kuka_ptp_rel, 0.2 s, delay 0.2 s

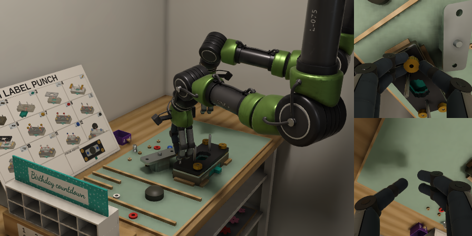R joints -6 2 94 -33 -74 -121, 524 -231 112, 0 1 -100, -65 76 0, 15, tips 0 -17 145, 12 15 146, -12 16 146. L joints -20 -8 101 12 -55 162, 444 66 86, -2 0 -100, 82 -57 -2, 15, tips 0 17 145, 12 -15 146, -12 -16 147. Torso joints 786. Base. Camera -110 1019 630, 48 -80 -37, -85 -52 2

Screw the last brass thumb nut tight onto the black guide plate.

R: GRIP(15.6)
L: PTP_REL {A1 0.97, A2 0.21, A3 -0.91, A4 4.75, A5 -0.63, A6 -8.15}
L: GRIP(0.0)
L: SET_thumb({thumb_x 0.0, thumb_y 1.7, thumb_z 1.8})
